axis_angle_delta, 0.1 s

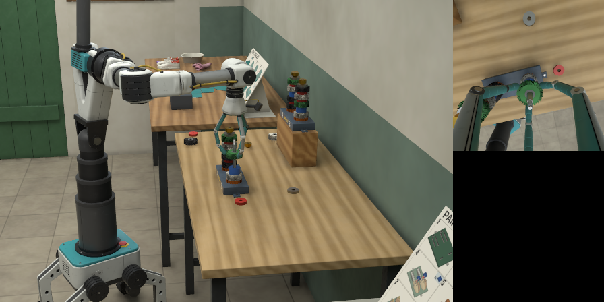R 299 -583 139, 0 0 -100, -94 -34 0, 51, tips 0 -29 198, 29 18 199, -28 17 199. Base. Camera -896 -2324 917, 52 78 -34, 83 -55 0

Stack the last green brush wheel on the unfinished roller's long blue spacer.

position: 0.0 -0.1 -3.2; rotation: -0.12 -0.99 -0.06 0.2; gripper: 3.7; thumb: 0.0 1.7 -0.4; index: -2.8 -1.3 -0.8; middle: 2.7 -1.3 -0.8
base: 0.0 0.0 0.0
